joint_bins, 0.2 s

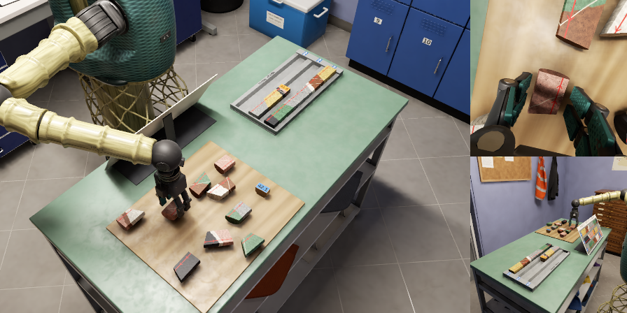R joints 135 73 36 106 -82 -77 -60, 649 -541 60, 0 0 -100, 100 -6 0, 60. Torso joints 609. Base. Camera 1223 -1081 1210, -35 54 -77, 84 54 0

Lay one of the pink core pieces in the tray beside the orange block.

125 127 126 128 127 132 128 137 128 128 128 128
